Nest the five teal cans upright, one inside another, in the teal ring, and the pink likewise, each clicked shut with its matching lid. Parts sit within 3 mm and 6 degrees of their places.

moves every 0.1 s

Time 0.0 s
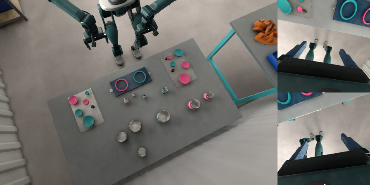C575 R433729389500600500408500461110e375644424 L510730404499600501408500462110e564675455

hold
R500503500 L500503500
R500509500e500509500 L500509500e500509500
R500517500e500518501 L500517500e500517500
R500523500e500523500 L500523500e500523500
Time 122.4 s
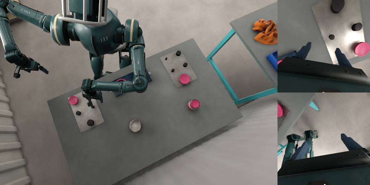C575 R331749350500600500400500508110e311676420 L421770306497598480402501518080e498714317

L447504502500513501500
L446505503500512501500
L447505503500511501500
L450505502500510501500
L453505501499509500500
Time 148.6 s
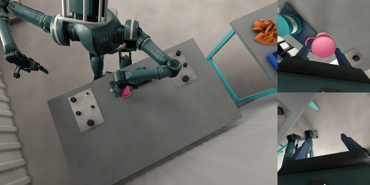C575 R331749350500600500400500508110e311676420 L474748321500600499451499413079e546705339

L488512534e499499498
L492515523
L495516512
L498511505
hold
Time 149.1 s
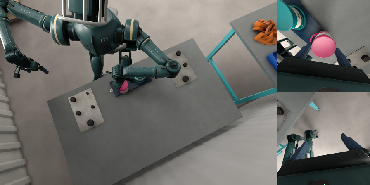C575 R331749350500600501400500508110e311676420 L471754330500600500451500413079e545706338

L500500500
hold
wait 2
L497500507
L494501513
L493502517
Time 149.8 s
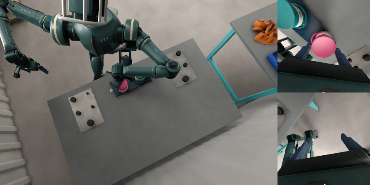C575 R331749350500600500400500508110e311676420 L469755333500600500451500413079e544706337

L493503517
L494505513501500500500
L496506508
L498508503
L500509501
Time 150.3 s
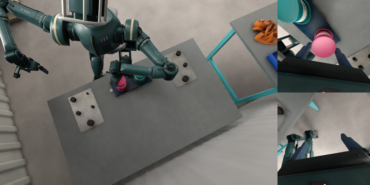C575 R331749350500600500400500508110e311676420 L467758339500600500451500413079e542707335

L501509501
L500508500
L500505500
hold
hold
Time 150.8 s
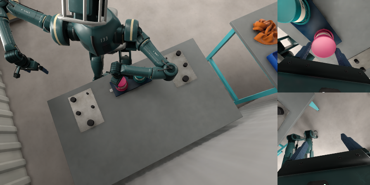C575 R331749350500600500400500508110e311676420 L467761339500600500451501413079e542709335

L500500500
L500501499500500500513
hold
hold
hold
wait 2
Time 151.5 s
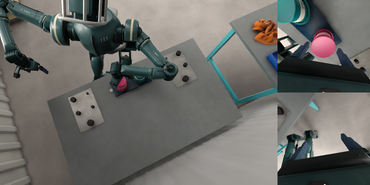C575 R331749350500600500400500508110e311676420 L467761339500600500451501413092e542709335

L500492500500500500517
L500481500
L500470500
L500462500
L500458500e498475502
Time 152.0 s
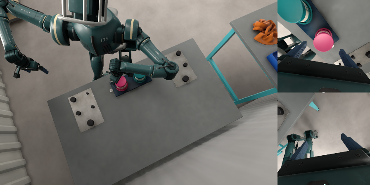C575 R331749350500600500400500508110e311676420 L467749338500600500451500413109e541703335

L500459500
L500468500
L499478500
L500489500
L500497500
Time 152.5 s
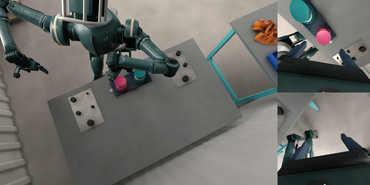C575 R331749350500600500400500508110e311676420 L467734339500600500451500413109e540695336

hold
hold
hold
hold
hold
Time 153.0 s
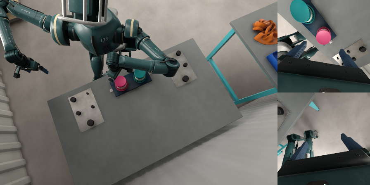C575 R331749350500600500400500508110e311676420 L467734339500600500451500413109e540695336

hold
hold
hold
hold
hold
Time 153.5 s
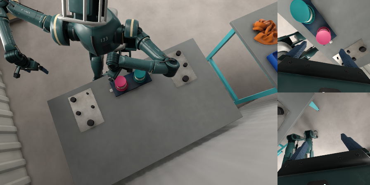C575 R331749350500600500400500508110e311676420 L467734339500600500451501413109e540695336

done
